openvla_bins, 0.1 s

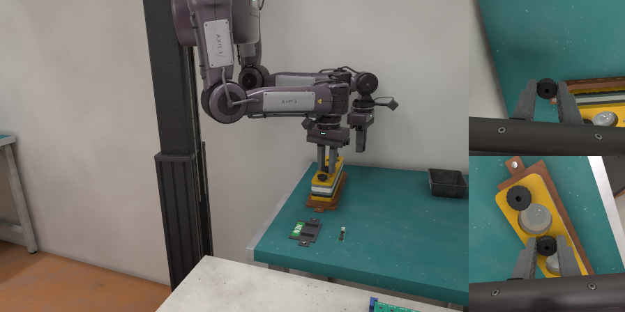R 266 33 1010, 5 95 31, -69 -19 70, 23. L 413 -28 1146, 5 95 31, -56 28 -78, 24. Base. Camera 446, -5 -95 -31

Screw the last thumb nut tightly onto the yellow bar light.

128 128 128 130 171 140 30 128 128 128 128 128 128 34 128 128 128
